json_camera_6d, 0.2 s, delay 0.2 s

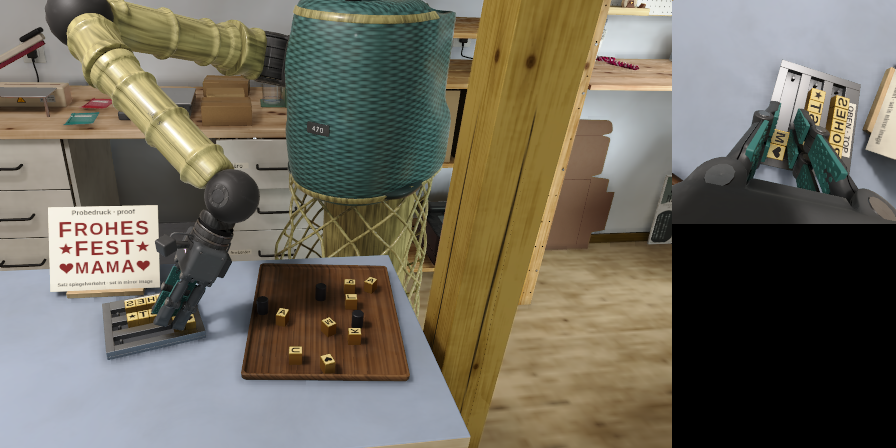R -280 150 902, -49 84 22, -39 -44 81, 21. Base. Camera 1460, 4 -88 -47
{"arm": {"position": [-0.280, 0.150, 0.902], "rotation": [-0.776, -0.311, -0.549, -0.393, -0.441, 0.806], "gripper": 0.021}, "base": [0.000, 0.000, 0.000]}

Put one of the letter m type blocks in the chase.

{"arm": {"position": [-0.279, 0.152, 0.904], "rotation": [-0.776, -0.311, -0.549, -0.394, -0.441, 0.806], "gripper": 0.000}, "base": [0.000, 0.000, 0.000]}
